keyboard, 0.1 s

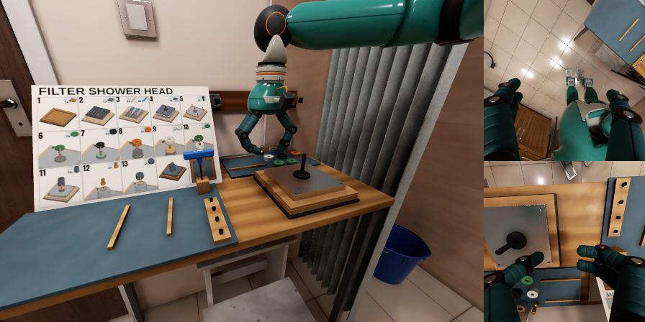R 55 131 382, -1 100 0, -95 -1 -33, 46, tips 0 -39 138, 12 25 131, -12 24 131. L -298 -138 -91, 0 100 0, 62 0 78, 126, tips 0 75 145, 12 -74 147, -12 -74 147. Base. Head -52 22. Camera 251, 0 37 93, 100 0 0

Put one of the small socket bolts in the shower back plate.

R> a17 f11 s6 x18 thumb 0 2 -1
